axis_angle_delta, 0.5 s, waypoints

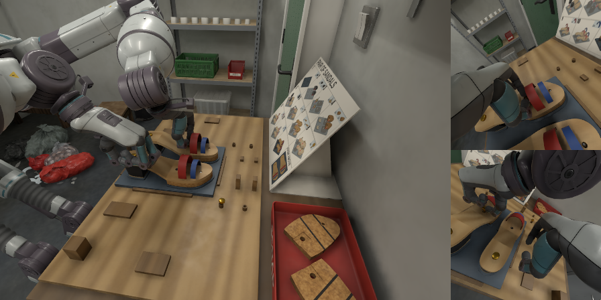R 649 -42 101, 0 1 -100, 100 3 0, 9, tips 24 37 134, 26 79 136, 9 54 93. L 718 136 65, 8 1 -100, 4 -100 0, 0, tips 24 -43 133, 27 -72 135, 9 -55 83. Base. Camera 949 -414 463, -15 79 -59, 98 19 0

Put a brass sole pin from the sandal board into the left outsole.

right position: 0.0 0.0 0.0; gripper: 0.9; thumb: 0.0 0.0 0.0; index: 0.0 0.1 0.0; middle: 0.1 0.0 0.0
left position: -0.2 0.0 -1.0; rotation: 0.02 0.52 0.85 0.6; gripper: 0.0; thumb: 0.2 -1.8 -0.9; index: 0.3 1.6 -0.9; middle: 0.0 -0.1 -0.4
base: 0.0 -0.1 0.0
